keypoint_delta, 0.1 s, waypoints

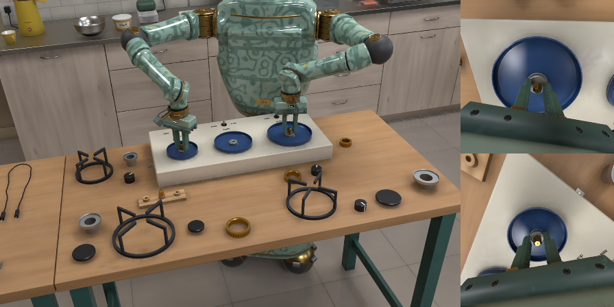R -200 861 1430, -1 100 0, -86 -1 52, 24. L 182 862 1522, 0 100 0, -100 0 -3, 24. Base. Camera 947, -2 53 85, 100 4 0

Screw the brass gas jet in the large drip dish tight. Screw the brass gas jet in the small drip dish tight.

R500500499500500501500500501 L501499500523501501475501499 B500499500
